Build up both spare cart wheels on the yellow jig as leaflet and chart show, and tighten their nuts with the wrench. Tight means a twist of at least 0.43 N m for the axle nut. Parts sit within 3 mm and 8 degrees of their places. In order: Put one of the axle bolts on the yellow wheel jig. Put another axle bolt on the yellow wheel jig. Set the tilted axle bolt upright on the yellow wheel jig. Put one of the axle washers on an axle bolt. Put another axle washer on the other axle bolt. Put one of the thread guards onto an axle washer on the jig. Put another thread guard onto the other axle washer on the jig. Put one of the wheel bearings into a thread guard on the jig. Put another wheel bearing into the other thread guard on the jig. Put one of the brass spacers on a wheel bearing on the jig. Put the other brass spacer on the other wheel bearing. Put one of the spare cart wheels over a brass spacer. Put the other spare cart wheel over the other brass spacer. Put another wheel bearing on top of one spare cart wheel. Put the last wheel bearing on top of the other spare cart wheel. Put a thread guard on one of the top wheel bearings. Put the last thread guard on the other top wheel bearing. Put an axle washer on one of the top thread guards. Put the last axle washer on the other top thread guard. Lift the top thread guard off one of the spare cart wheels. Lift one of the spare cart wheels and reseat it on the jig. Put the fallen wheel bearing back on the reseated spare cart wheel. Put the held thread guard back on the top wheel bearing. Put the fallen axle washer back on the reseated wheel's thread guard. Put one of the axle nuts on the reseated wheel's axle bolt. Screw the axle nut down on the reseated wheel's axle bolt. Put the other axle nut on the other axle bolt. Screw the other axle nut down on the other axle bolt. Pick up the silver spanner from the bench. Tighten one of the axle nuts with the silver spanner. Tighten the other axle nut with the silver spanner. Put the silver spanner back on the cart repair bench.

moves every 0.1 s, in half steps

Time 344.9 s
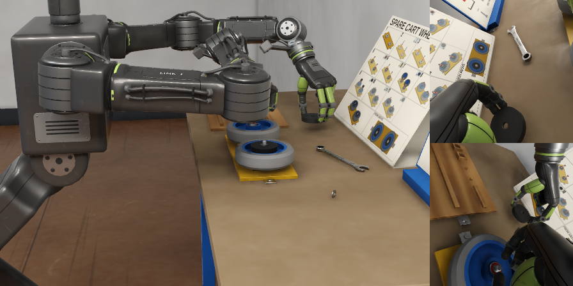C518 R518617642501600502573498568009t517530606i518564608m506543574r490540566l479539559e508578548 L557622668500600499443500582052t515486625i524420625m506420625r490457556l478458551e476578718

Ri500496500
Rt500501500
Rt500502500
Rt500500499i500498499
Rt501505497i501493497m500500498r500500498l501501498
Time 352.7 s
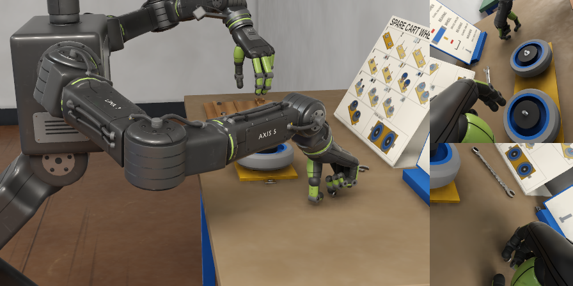C518 R548631556501600503568497573013t517527606i517567608m506543575r490540566l479539559e474586489 L516599654499600499443500582064t515493625i524413625m506414626r490459565l479461559e459566731

R505492496 L486490602e429510537
R507488498 L486496605e432512531
R509484502 L487500603e432510527
R516478505 L487498603501500498500
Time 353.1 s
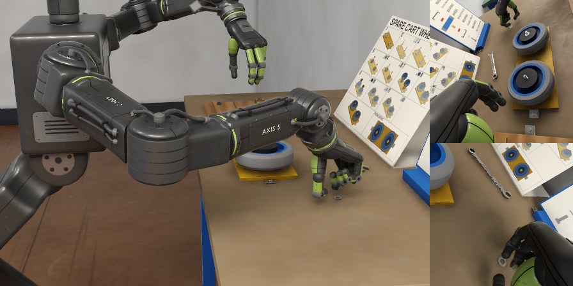C518 R551629556502600503568497573013t517527606i517567608m506543575r490540566l479539559e475584490 L514599676499600499443500582064t515493625i524413625m506414626r490459565l479461560e443569738

R523476510 L487498603
R523478512 L487498603
R514486508 L488498602
L486498598
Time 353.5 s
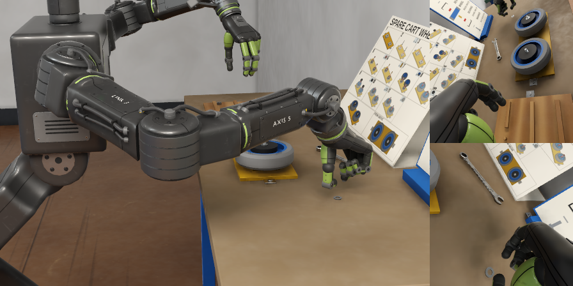C518 R555625558501600502568497573013t517527606i517567608m506543575r490540566l479539559e479584493 L511598699500600499443501582064t515493625i524413625m506414626r490459565l479461560e432571741

R498498499 L487498580
L490498560
L496498532503498500500
hold
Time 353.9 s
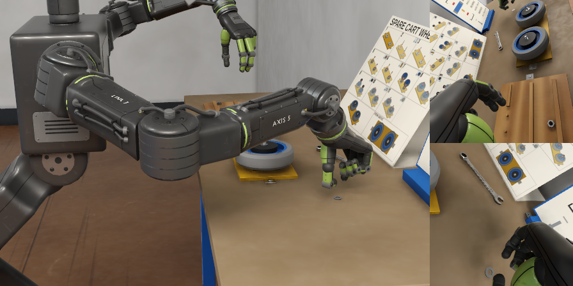C518 R555625558502600502568497573013t517527606i517567608m506543575r490540566l479539559e479584493 L510599710500600500442500582064t515493625i524413625m506414626r490459565l479461560e428571741

hold
L498498496500500500500
hold
L498498499
hold
R498498496
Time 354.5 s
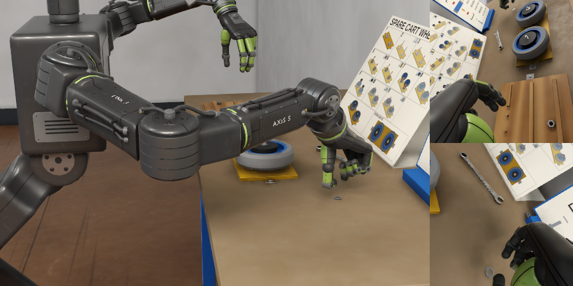C518 R555625558502600502568497573013t517527606i517567608m506543575r490540566l479539559e479584493 L510599710500600500442500582064t515493625i524413625m506413626r490459565l479461560e428571741

hold
hold
hold
R500514500
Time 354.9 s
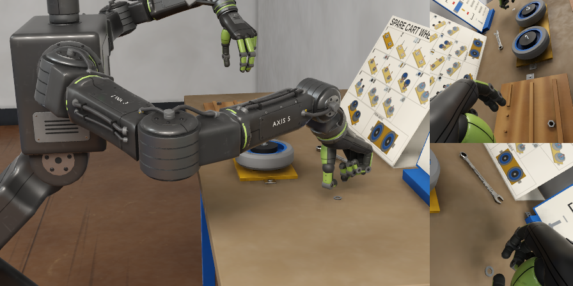C518 R555625558502600502568497573013t517527606i517567608m506543575r490540566l479539559e479584492 L510599710500600500442500582064t515493625i524413625m506413626r490459565l479461560e428571741

R499528502
R497530500
R498524499
R498518499
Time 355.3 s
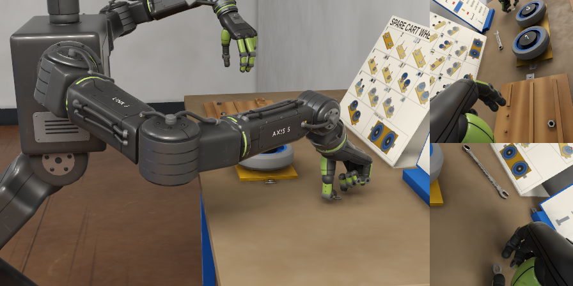C518 R555631558501600502568497573013t517527606i517567608m506543575r490540566l479539559e479586493 L510599710500600500442500582064t515493625i524413625m506413626r490459565l479461560e428571741

R498512499
hold
R498502499
Rt501500500
hold
Rt501505501i501495501
